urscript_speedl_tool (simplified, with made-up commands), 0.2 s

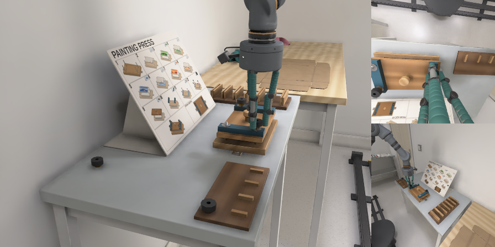R 174 332 833, -1 100 0, 43 0 -90, 27. Base. Camera 416, -1 37 93, 100 2 0

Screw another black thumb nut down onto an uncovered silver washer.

speedl(in_tool([0.000, 0.000, 0.000, -0.01, 0.00, 2.19]), a=5)
rq_move(221)
set_base([0.000, 0.000, 0.00])
